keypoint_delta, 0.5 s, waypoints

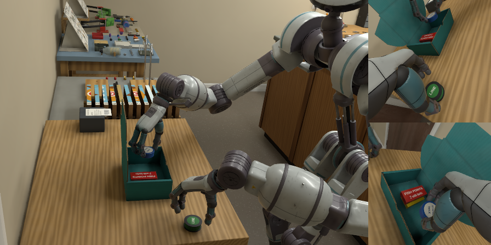R -69 702 1223, 0 100 0, -68 0 -73, 48, tips 21 23 153, 30 90 155, 5 92 155. L 103 759 947, 0 100 0, 83 0 -55, 82, tips 21 -7 153, 30 -109 155, 6 -109 155. Base. Camera 1610, 4 43 90, 100 -9 0

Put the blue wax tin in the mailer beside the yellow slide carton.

R502565499489499489510499511t501513497i500492499m500494499 L500499500504500498496500503t500500500i500500500m500500500 B500500500
